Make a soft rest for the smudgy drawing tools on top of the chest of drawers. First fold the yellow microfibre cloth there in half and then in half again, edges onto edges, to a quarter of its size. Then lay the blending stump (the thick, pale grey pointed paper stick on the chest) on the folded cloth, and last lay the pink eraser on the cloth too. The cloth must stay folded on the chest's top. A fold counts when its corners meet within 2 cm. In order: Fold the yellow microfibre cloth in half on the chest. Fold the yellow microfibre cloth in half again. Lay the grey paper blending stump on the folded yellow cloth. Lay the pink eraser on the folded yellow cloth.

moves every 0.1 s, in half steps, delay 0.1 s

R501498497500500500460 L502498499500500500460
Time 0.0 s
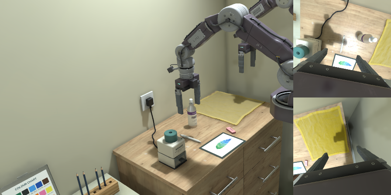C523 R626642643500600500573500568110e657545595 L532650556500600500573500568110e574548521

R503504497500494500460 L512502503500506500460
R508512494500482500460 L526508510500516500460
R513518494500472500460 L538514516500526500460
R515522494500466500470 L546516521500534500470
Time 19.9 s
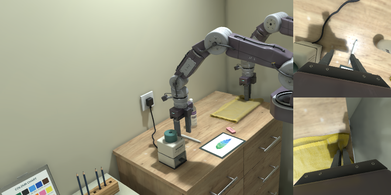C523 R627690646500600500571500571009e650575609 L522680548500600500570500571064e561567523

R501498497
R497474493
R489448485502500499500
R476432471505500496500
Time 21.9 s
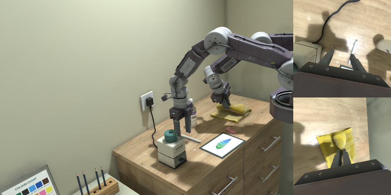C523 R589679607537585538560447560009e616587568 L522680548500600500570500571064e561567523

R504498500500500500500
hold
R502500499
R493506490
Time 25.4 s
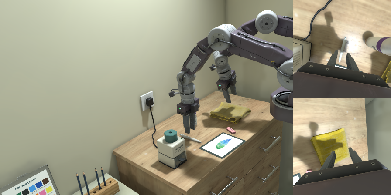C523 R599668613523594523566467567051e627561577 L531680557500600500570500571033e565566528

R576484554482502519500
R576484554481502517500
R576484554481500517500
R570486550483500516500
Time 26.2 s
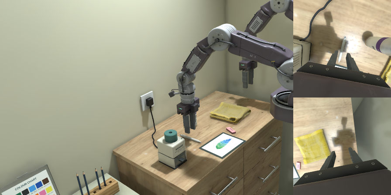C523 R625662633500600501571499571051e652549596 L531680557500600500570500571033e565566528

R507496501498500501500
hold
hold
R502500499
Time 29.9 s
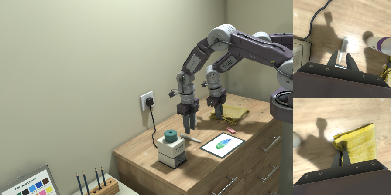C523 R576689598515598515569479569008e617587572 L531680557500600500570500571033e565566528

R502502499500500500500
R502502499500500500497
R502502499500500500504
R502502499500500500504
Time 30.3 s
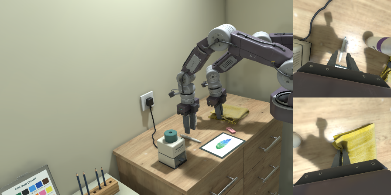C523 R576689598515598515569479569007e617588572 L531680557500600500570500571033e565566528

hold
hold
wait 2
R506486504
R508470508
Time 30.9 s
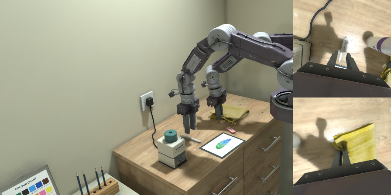C523 R576689598515598515569478569007e617587572 L531680557500600500570500571033e565566528

R510464513
R511464515
R510468518
R511474515
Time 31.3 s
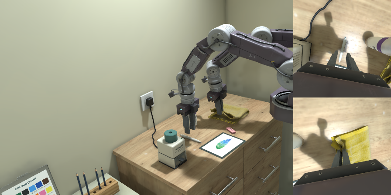C523 R578682601515598515569479569007e619580573 L531680557500600500570500571033e565566528

R508486509
R504494505
hold
hold
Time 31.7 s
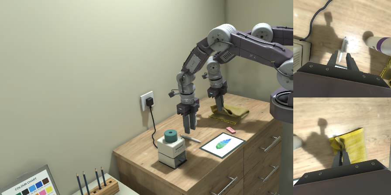C523 R579679603515598515569479569007e619579574 L531680557500600500570500571033e565566528

R509488505
R514476511
R516474512
R515478509
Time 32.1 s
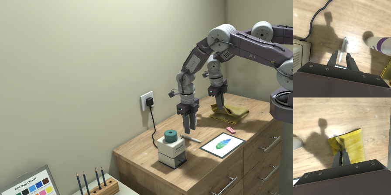C523 R580676605515598515569479569007e621575575 L531680557500600500570500571033e565566528

R509486505
R505494502
hold
hold
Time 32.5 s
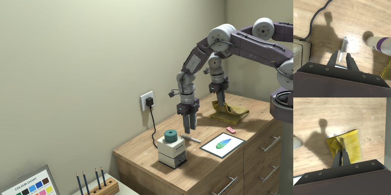C523 R581674606515598515569479569007e621574575 L531680557500600500570500571033e565566528

R513492510
R521488519
R520490515
hold
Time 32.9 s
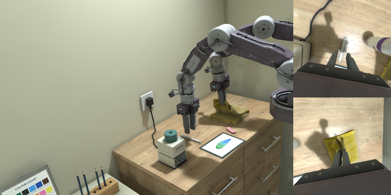C523 R584673608515598515569479569007e623571577 L531680557500600500570500571033e565566528

hold
hold
hold
hold
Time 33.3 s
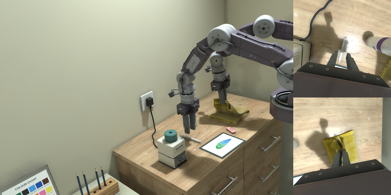C523 R584673608515598515569479569007e623571577 L531680557500600500570500571033e565566528

R506486504
R510474507
R510470507
R509476505
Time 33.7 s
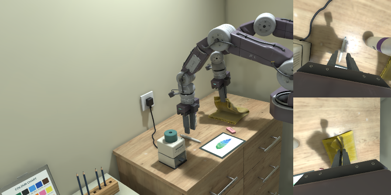C523 R585669610515598515569479569007e624568577 L531680557500600500570500571033e565566528

R505486502
hold
hold
hold
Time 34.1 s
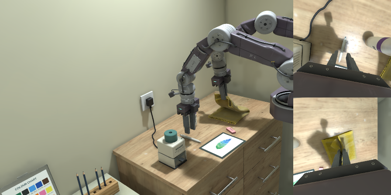C523 R585667610515598515569479569007e625567577 L531680557500600500570500571033e565566528

R497514493
R490532487
R486540484
R486538484
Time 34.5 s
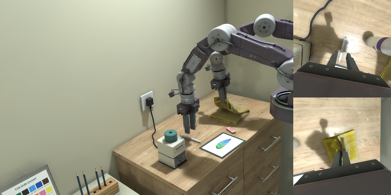C523 R584672608515598515569479569007e623570577 L531680557500600500570500571033e565566528

R486534484
R489528485
R494516492
hold
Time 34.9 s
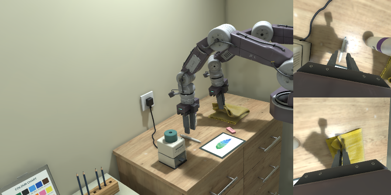C523 R581679605515598515569479569007e620578575 L531680557500600500570500571033e565566528

hold
hold
R501500497
R496510491
R489520485
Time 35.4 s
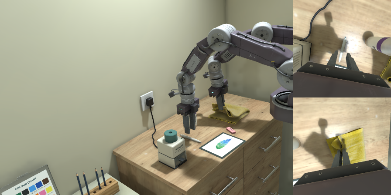C523 R580680604515598515569479569007e620579575 L531680557500600500570500571033e565566528

R489524485
R493524488
R498514495
hold
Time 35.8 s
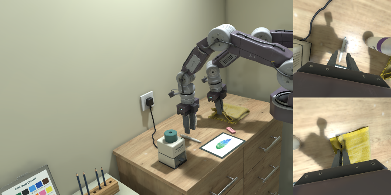C523 R578685602515598515569479569007e618584574 L531680557500600500570500571033e565566528

R502498499
hold
hold
R503498501500500500540
R503498501500500500540
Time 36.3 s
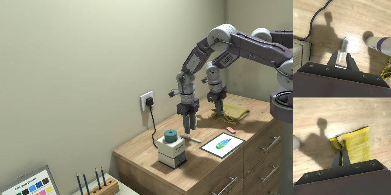C523 R578685602515598515569479569015e618584574 L531680557500600500570500571033e565566528

R502498499500500500536
R504498498
hold
hold
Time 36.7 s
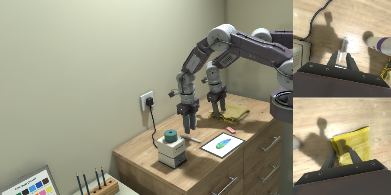C523 R578685602515598515569479569051e618584574 L531680557500600500570500571033e565566528

hold
R499468498 L502516499
R498438496499500503500 L500534500500502500500
R513422505497500503500 L500542500501504502500
R535426520497500503500 L502540499
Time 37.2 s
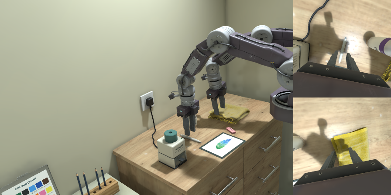C523 R577677602514598515569480569051e620575573 L530685557501600500571500570033e564571529

R559446540493500505500 L503532501
R576470554492500506500 L503524501500502500500
R586482561492500506500 L503512501
R586484562492500508500
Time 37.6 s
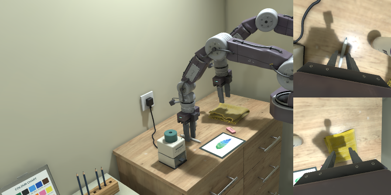C523 R590667611510599510570486570051e630560581 L530692557500600500572500569033e563575530

R586484561492500508500 L502498499
R585484559492500508500
R578484558492500506500
R571486552493500505500
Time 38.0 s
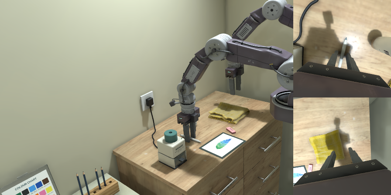C523 R607664624503600504570495571051e642553590 L530692557500600500572500569033e563575530

R557488540495500504500
R543490529497500503500
R524494514
R508498503
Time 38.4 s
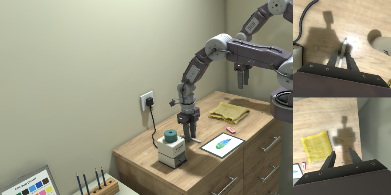C523 R618662632499600500570500571051e649551595 L530692557500600500572500569033e563575530

hold
hold
hold
hold
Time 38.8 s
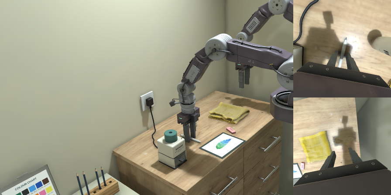C523 R618662632500600501570500571051e649551595 L530692557500600500572500569033e563575530

hold
R501498497
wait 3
L502498499500500500476
hold
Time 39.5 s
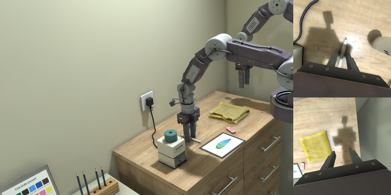C523 R618662632500600501570500571051e649551595 L530692557500600500572500569033e563575530

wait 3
L502498499500500500496
hold
hold
L501466497
L504434500
